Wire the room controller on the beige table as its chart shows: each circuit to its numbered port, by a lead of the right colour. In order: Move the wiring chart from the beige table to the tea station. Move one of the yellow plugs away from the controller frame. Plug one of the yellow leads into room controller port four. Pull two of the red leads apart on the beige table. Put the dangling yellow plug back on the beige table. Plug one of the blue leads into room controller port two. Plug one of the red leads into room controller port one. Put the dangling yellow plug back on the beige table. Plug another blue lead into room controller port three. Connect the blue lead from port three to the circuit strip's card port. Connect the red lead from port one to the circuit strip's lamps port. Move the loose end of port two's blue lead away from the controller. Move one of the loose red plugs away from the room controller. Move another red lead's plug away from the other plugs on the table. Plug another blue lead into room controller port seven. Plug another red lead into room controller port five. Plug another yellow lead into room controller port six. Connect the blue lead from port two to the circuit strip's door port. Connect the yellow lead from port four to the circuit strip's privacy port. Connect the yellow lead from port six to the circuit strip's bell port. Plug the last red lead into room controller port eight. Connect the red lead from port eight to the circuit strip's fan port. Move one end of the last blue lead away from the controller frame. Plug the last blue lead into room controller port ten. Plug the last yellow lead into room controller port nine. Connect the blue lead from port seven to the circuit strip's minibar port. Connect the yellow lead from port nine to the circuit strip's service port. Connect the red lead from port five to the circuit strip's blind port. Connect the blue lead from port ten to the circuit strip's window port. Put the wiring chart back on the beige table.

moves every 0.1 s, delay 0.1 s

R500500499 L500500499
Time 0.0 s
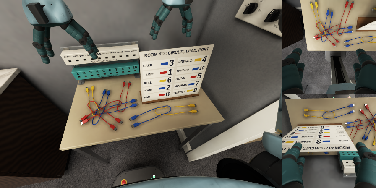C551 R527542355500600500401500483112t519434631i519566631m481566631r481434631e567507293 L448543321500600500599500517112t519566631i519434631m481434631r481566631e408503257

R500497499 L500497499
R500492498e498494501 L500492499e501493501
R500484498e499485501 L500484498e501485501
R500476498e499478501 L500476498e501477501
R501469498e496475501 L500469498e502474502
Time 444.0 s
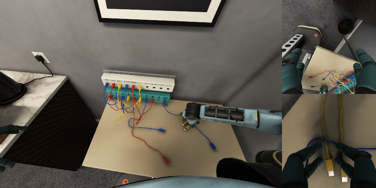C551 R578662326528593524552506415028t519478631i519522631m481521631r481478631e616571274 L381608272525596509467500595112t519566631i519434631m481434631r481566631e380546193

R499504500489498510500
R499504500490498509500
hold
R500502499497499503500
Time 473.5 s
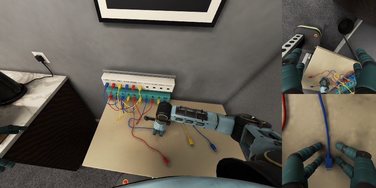C551 R526664311499600500521500598028t519478631i519522631m481522631r481478631e596594282 L381608272525596509467500595112t519566631i519434631m481434631r481566631e380546192

Rt500503500i500497500m500497500r500503500
R501501499t500505500i500496500m500496500r500504500
Ri500496500m500496500r500504500
Rt500505500i500496500m500496500r500504500
Rt500505500i500496500m500496500r500504500
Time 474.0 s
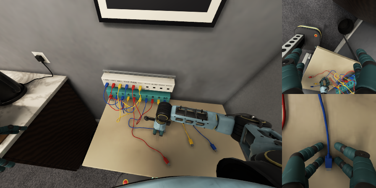C551 R526664311499600500521500598019t519483631i519518631m481519631r481482631e596594282 L381608272525596509467500595112t519566631i519434631m481434631r481566631e380546193

Rt500505500i500496500m500496500r500504500
Rt500505500i500496500m500496500r500504500
Rt500505500i500496500m500496500r500504500
Rt500505500i500496500m500496500r500504500
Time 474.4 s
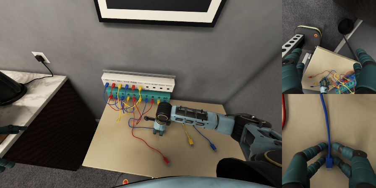C551 R526664311499600500521500598008t519489631i519513631m481516631r481485631e596594282 L381608272525596509467500595112t519566631i519434631m481434631r481566631e380546193

Rt500505500i500496500m500501500r500499500
Rt500505500i500496500m500501500r500499500
Rt500505500i500496500
Rt500505500i500495500
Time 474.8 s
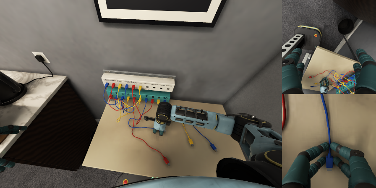C551 R526664310499600500521500598000t519494631i519510631m481517631r481486631e596594282 L381608272525596509467500595112t519566631i519434631m481434631r481566631e380546193

R501501500t500505500i500494500
R501501500t500505499i500493499
R501499500i500492499
R501495500i500494498m500498500r500501500
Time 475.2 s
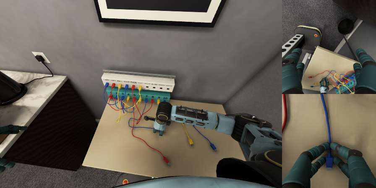C551 R526664311499600500521500598000t519495633i519510633m481517631r481485631e596594282 L381608273525596509467500595112t519566631i519434631m481434631r481566631e380546193

R501487500t500515492i500479489m500483493r500517493
R501471500500498500500t500525485i500466477m500468483r500531483
R500457501501495500500t500531478i500458466m500461474r500538473
R500453505501486499500t500529479i500459467r500537474
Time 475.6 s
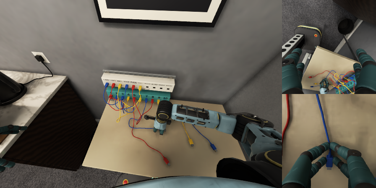C551 R526658311499600500520500598000t519497632i519508632m481514630r481488630e598592283 L381608272525596509467500595112t519566631i519434631m481434631r481566631e380546192

R499456509500476499500t500528480m500463475
R498462512499466498500
R498466514499460498500
R499469515500457498500
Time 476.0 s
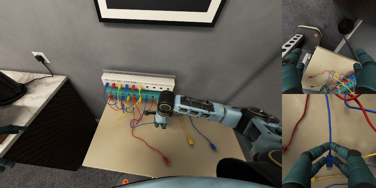C551 R525643314500600501491499600000t519498631i519507632m481514630r481488630e597587288 L381608272525596509467500595112t519566631i519434631m481434631r481566631e380546193

R500469516500457499500
R501469516501457499500
R502469517501457499500
R503470517501457499500
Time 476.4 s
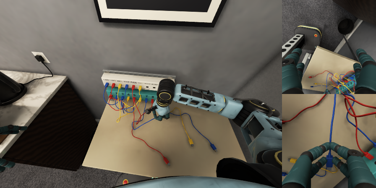C551 R525632319501600501442499582000t519498631i519507632m481514630r481488630e596581292 L381608272525596509467500595112t519566631i519434631m481434631r481566631e380546192

R503470518501457499500e497480512
R504469519501457499500
R504471520501458499500
R505478524501464499500
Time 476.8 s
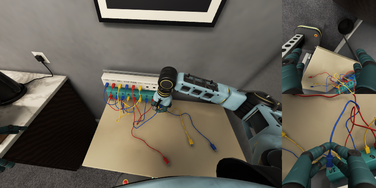C551 R526622326501600503409499543000t519498631i519507632m481514630r481488630e596575295 L381608272525596509467500595112t519566631i519434631m481434631r481566631e380546192

R506487529501473500500
R506497529501484500500
R505503526
R503504516
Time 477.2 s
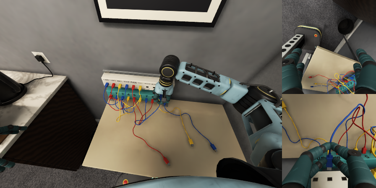C551 R527618336500600504401500513000t519498631i519507632m481514630r481488630e594573297 L381608272525596509467500595112t519566631i519434631m481434631r481566631e380546192

hold
R501500501
hold
hold
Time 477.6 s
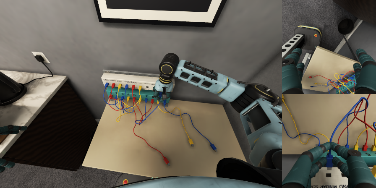C551 R528619339500600504401500513000t519498631i519507632m481514630r481488630e593573298 L381608272525596509467500595112t519566631i519434631m481434631r481566631e380546192

R503499503502498500500
R505498507504497499500
R505497509
R504498508502498500500
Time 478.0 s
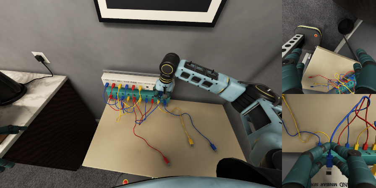C551 R529618341501600507401500510000t519498631i519507632m481514630r481488630e594572298 L381608272525596509467500595112t519566631i519434631m481434631r481566631e380546192

R503499507
R502500506
R502500505
R502499504
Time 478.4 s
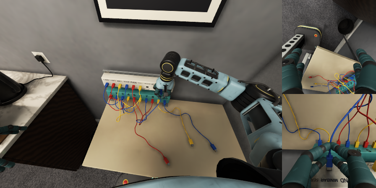C551 R529618343500600507400500509000t519498631i519507632m481514630r481488630e593572298 L381608272525596509467500595112t519566631i519434631m481434631r481566631e380546192

R502499503
hold
hold
hold
R502500505
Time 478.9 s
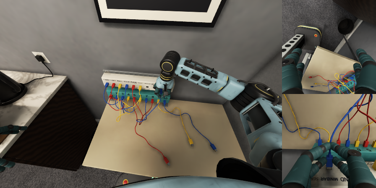C551 R529618344500600507400500509000t519498631i519507632m481514630r481488630e593572299 L381608273525596509467500595112t519566631i519434631m481434631r481566631e380546193

R502500508
R503500511
R503500513
R503500513
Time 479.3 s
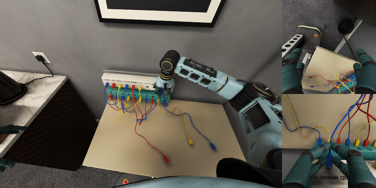C551 R530618347501600507400500509000t519498631i519507632m481514630r481489630e592572300 L381608273525596509467500595112t519566631i519434631m481434631r481566631e380546194

hold
R502501504
R502501500
hold
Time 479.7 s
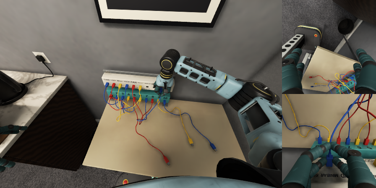C551 R530618347500600507400500509000t519498631i519507632m481514630r481489630e592572300 L381608273525596509467500595112t519566631i519434631m481434631r481566631e380546194

R501501500
hold
hold
R501500500
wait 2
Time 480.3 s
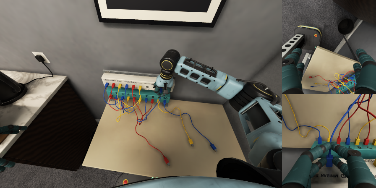C551 R530618346500600507400500509000t519498631i519507632m481514630r481488630e592572299 L381608272525596509467500595112t519566631i519434631m481434631r481566631e380546193

hold
Ri500460468
Rt500520486i500467476m500469481r500530481
R502500501t500501496i500488492m500487494r500512494
Rt500484500i500509498m500504500r500494500
Rt500481501i500515500m500508501r500490501
Rt500484501i500518501m500508501r500489501
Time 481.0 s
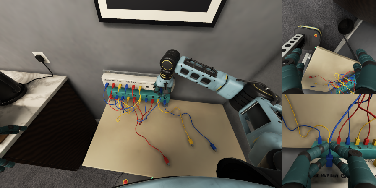C551 R530618347500600508400500509005t519489630i519510630m481516631r481486630e592572299 L381608272525596509467500595112t519566631i519434631m481434631r481566631e380546193

Rt500493501i500512501r500493501
Rt500498500i500504500m500502500r500498500
Ri500499500
hold
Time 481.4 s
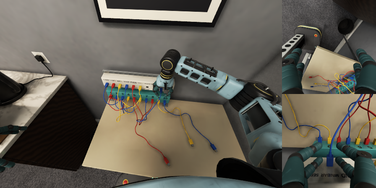C551 R530618347500600508400500509030t519478631i519523631m481522631r481478631e592572299 L381608272525596509467500595112t519566631i519434631m481434631r481566631e380546192

R500499499
R500496495
R500492490
R499485479500501500500
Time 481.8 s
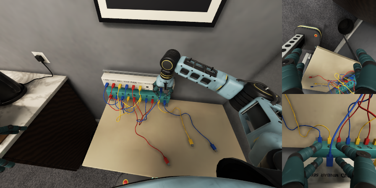C551 R530617346500600508400500509028t519478631i519522631m481522631r481478631e592572299 L381608272525596509467500595112t519566631i519434631m481434631r481566631e380546192

R498479468500502500500
R501480463500509500500
R505486465499519500500
R510494471498529500500
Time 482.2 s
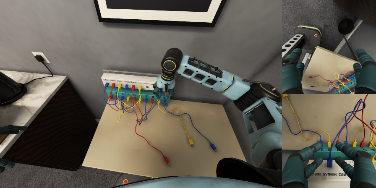C551 R529611336501600508401500515028t519478631i519522631m481522631r481478631e596571297 L381608272525596509467500595112t519566631i519434631m481434631r481566631e380546192

R514499477498536500500
R516503479498540501500
R517503481499541501500
R518504482499541501500
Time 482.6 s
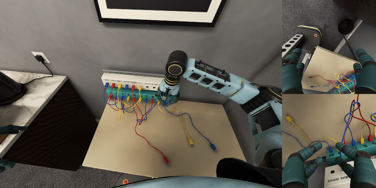C551 R533610328503600506416499554028t519478631i519522631m481522631r481478631e601571293 L381608272525596509467500595112t519566631i519434631m481434631r481566631e380546192

R519504483499541501500
R520506484498541501500
R520509484498541501500e517495484
R521514485499541501500
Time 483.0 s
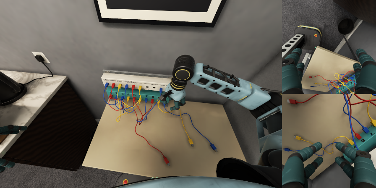C551 R540612322504600503452499588028t519478631i519522631m481522631r481478631e606571287 L381608272525596509467500595112t519566631i519434631m481434631r481566631e380546192

R521520485499541501500
R522524485500540501500
R523527485500540501500
R524529484500541501500
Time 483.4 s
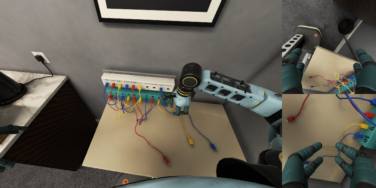C551 R547619317504600500499500600028t519478631i519522631m481522631r481478631e613570280 L381608272525596509467500595112t519566631i519434631m481434631r481566631e380546192

R525529484500541501500
R526529484500541501500
R526529484501541501500
R527529483501541501500
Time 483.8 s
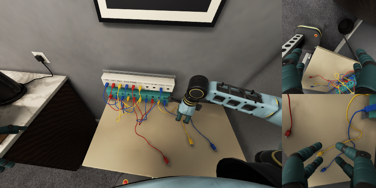C551 R555630312502600499547500589028t519478631i519522631m481522631r481478631e619566270 L381608272525596509467500595112t519566631i519434631m481434631r481566631e380546193

R527529482501541501500
R528529482501541501500
R528529482501540501500
R527530483501537501500
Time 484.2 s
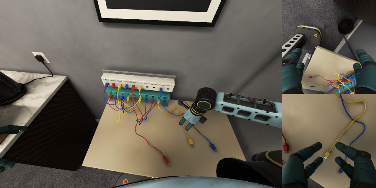C551 R564640306501600499583500556028t519478631i519522631m481522631r481478631e622560263 L381608272525596509467500595112t519566631i519434631m481434631r481566631e379546193

R524531484501533500500
R517530488501523500500
R510526493501513500500
R504518497
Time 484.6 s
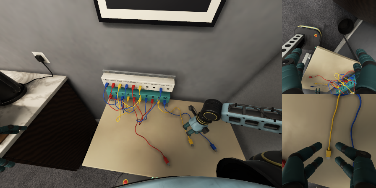C551 R571651302500600500597500523028t519478631i519522631m481522631r481478631e623558260 L381608272525596509467500595112t519566631i519434631m481434631r481566631e379546193

hold
hold
R500500499
hold
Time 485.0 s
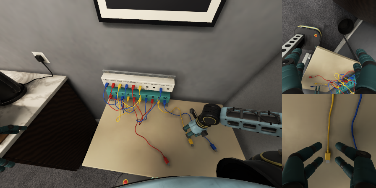C551 R572654301500600501598500520028t519478631i519522631m481522631r481478631e623559260 L381608272525596509467500595112t519566631i519434631m481434631r481566631e379546193

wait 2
R501501498505501501500
R501501496510502502500
R502502494516504503500
R501503493519504503500
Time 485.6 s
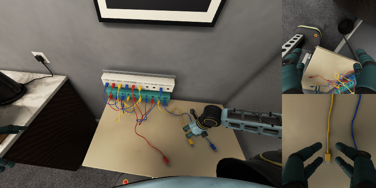C551 R572654301499600508598500519028t519478631i519522631m481522631r481478631e624556258 L381608272525596509467500595112t519566631i519434631m481434631r481566631e379546193

R500506493517504503500
R499509494513503503500
R500511496508502502500
R500512497
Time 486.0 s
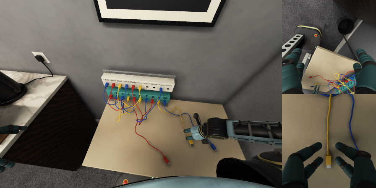C551 R572657300497596526599500514028t519478631i519522631m481522631r481478631e624554257 L381608272525596509467500595112t519566631i519434631m481434631r481566631e379546193

R500508499
R500504499
hold
hold
